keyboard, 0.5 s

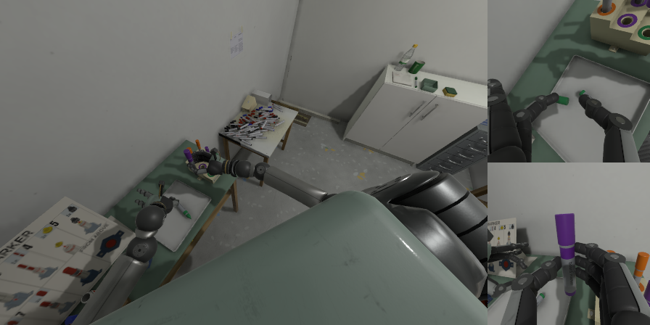R -226 589 413, -98 7 20, 21 7 98, 15, tips 0 -17 145, 23 15 146, 0 15 146, -23 15 146. L -341 669 278, -28 76 59, 94 34 1, 31, tips 0 25 145, 23 -100 131, 0 -23 146, -23 -99 132. Base. Camera 805, 0 82 57, 100 0 0

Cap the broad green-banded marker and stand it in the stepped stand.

R> d5 r3 w57 i4 e27 j1 x15 L> a52 f24 s7 k29 e31 j17 index 0 1 0
